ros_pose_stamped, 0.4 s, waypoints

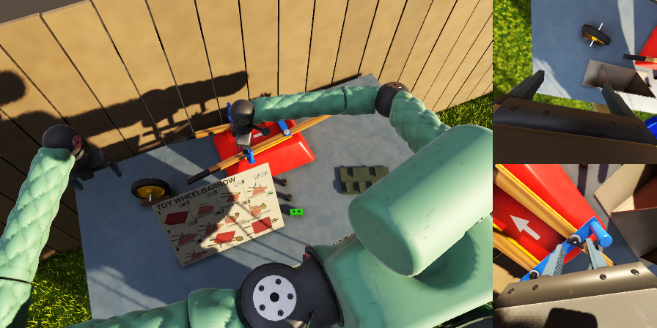R 705 108 180, 0 0 -100, -88 48 0, 42. L 628 602 403, 0 0 -100, 0 -100 0, 110. Base. Camera -5 283 1303, 49 -11 -87, -35 -93 -8
right_pose: {position: {x: 0.7050, y: 0.1080, z: 0.1796}, orientation: {x: -0.511, y: 0.859, z: -0.001, w: 0.001}}
right_gripper: {position: 0.0417}
left_pose: {position: {x: 0.6282, y: 0.6015, z: 0.4032}, orientation: {x: 1.000, y: 0.000, z: -0.001, w: 0.000}}
left_gripper: {position: 0.1100}
base: {forward: 0.0000, left: 0.0000, turn_left: 0.000}

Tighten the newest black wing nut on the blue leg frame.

right_pose: {position: {x: 0.7050, y: 0.1093, z: 0.1668}, orientation: {x: -0.514, y: 0.858, z: -0.003, w: 0.001}}
left_pose: {position: {x: 0.6282, y: 0.6014, z: 0.4032}, orientation: {x: 1.000, y: 0.000, z: -0.001, w: 0.000}}
